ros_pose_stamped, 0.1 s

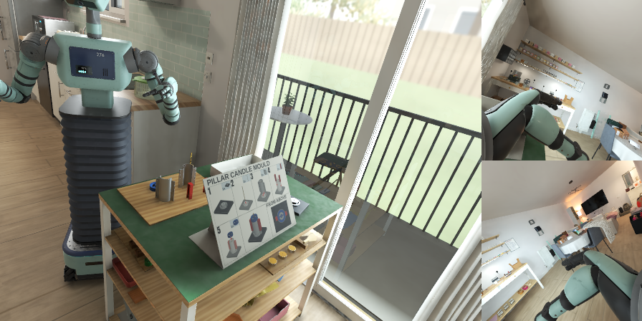R 368 -326 330, 72 66 -20, 68 -73 3, 81, tips 13 -10 103, 18 89 104, 3 90 105. L 446 267 429, 70 -69 -19, -71 -65 -27, 81, tips 13 10 103, 18 -89 104, 3 -89 105. Base. Camera 1611 247 723, -86 31 -42, 27 95 16
right_pose: {position: {x: 0.3681, y: -0.3261, z: 0.3303}, orientation: {x: -0.719, y: -0.290, z: -0.592, w: 0.220}}
right_gripper: {position: 0.0806}
right_thumb: {thumb_x: 0.0126, thumb_y: -0.0103, thumb_z: 0.1033}
right_index: {index_x: 0.0178, index_y: 0.0890, index_z: 0.1043}
right_middle: {middle_x: 0.0034, middle_y: 0.0896, middle_z: 0.1053}
left_pose: {position: {x: 0.4459, y: 0.2674, z: 0.4289}, orientation: {x: 0.667, y: -0.388, z: 0.616, w: 0.157}}
left_gripper: {position: 0.0806}
left_thumb: {thumb_x: 0.0127, thumb_y: 0.0103, thumb_z: 0.1033}
left_index: {index_x: 0.0178, index_y: -0.0890, index_z: 0.1043}
left_middle: {middle_x: 0.0034, middle_y: -0.0895, middle_z: 0.1053}
base: {forward: 0.0000, left: 0.0000, turn_left: 0.000}

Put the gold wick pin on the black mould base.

right_pose: {position: {x: 0.3690, y: -0.3261, z: 0.3298}, orientation: {x: -0.720, y: -0.290, z: -0.591, w: 0.220}}
left_pose: {position: {x: 0.4467, y: 0.2674, z: 0.4284}, orientation: {x: 0.668, y: -0.387, z: 0.615, w: 0.158}}
base: {forward: -0.0265, left: 0.0563, turn_left: -0.107}
